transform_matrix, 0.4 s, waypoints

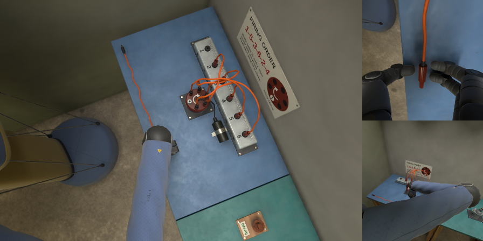R 593 -387 5, -1 -12 -99, 99 -13 0, 32, tips 0 -28 159, 15 27 160, -15 26 160. Base. Camera 651 -466 1121, 9 15 -98, 88 -48 0
matrix: 0.131 0.991 -0.011 0.593 0.984 -0.131 -0.119 -0.387 -0.119 0.004 -0.993 0.005; gripper: 0.032; thumb: 0.000 -0.028 0.159; index: 0.015 0.027 0.160; middle: -0.015 0.026 0.160
base: 0.000 0.000 0.000

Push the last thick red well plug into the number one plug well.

matrix: 0.137 0.990 -0.017 0.593 0.981 -0.138 -0.134 -0.387 -0.135 0.002 -0.991 0.001; gripper: 0.021; thumb: 0.000 -0.023 0.159; index: 0.015 0.021 0.160; middle: -0.015 0.019 0.160
